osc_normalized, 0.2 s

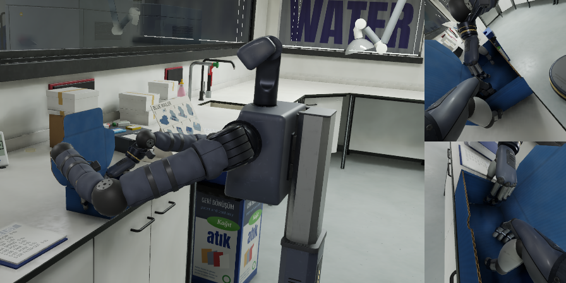R 561 2 17, 1 0 -100, 63 77 1, 51, tips 15 15 124, 21 80 125, 4 80 125, -13 80 121, -28 82 110. L 567 160 33, 0 -2 -100, -4 100 -2, 19, tips 15 -32 123, 21 -65 124, 4 -66 124, -13 -66 121, -28 -66 109. Base. Camera -349 1374 622, 37 -90 -23, -92 -39 6

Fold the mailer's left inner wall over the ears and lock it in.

[0.000, 0.000, 0.000, 0.000, 0.000, 0.000, 0.28, 0.000, 0.000, 0.000, -0.006, -0.005, -0.001, 0.006, -0.002, -0.002, 0.000, 0.000, 0.000, 0.000, 0.000, 0.000, -0.001, 0.014, 0.007, -0.081, -0.002, 0.000, 1.00, 0.001, -0.011, -0.011, 0.000, 0.003, -0.006, 0.002, 0.008, -0.003, 0.000, 0.000, 0.000, 0.000, 0.000, 0.000, 0.000, 0.000, 0.000]
